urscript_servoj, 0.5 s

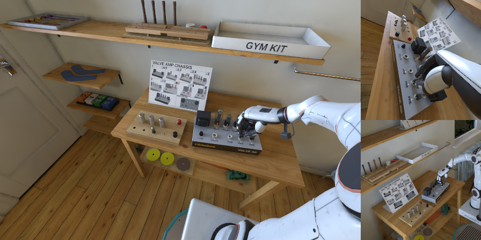R joints 18 3 118 30 69 -124, 529 12 121, 5 6 -100, 49 87 7, 8, tips 22 52 176, 34 81 178, 9 82 178, -14 61 79, -31 59 72. Torso joints 434. Base. Head 19 47. Camera 16 182 680, 64 22 -73, 32 -95 0
servoj([0.3064, 0.0608, 2.0650, 0.5212, 1.2017, -2.1634])
rq_move(239)
set_thumb([0.022, 0.052, 0.176])
set_index([0.034, 0.081, 0.178])
set_middle([0.009, 0.082, 0.178])
set_ring([-0.014, 0.061, 0.079])
set_little([-0.031, 0.059, 0.072])
set_torso([0.434])
set_base([0.000, 0.000, 0.0000])
set_head([0.3294, 0.8240])

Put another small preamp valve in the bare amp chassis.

servoj([0.3069, 0.0814, 2.0846, 0.5512, 1.1690, -2.1895])
rq_move(255)
set_thumb([0.027, 0.084, 0.163])
set_index([0.031, 0.065, 0.171])
set_middle([0.008, 0.065, 0.169])
set_ring([-0.014, 0.060, 0.080])
set_head([0.3278, 0.8235])
